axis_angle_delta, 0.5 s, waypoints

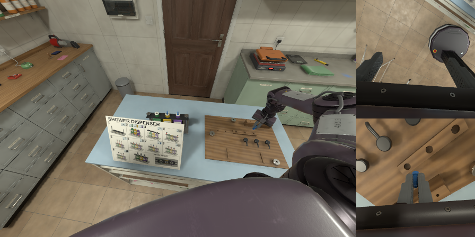R 398 -657 87, 0 0 -100, 85 52 0, 8. L 326 482 458, 0 0 -100, 0 -100 0, 110. Base. Head -17 52. Camera 126 -24 753, 59 -18 -79, -30 -95 0

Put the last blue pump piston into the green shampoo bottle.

right position: 0.0 0.0 0.0; gripper: 0.0
left position: 0.0 0.0 0.0; rotation: -1.00 0.02 -0.02 0.1
base: -0.2 -0.4 3.4
head: 0.2 0.0
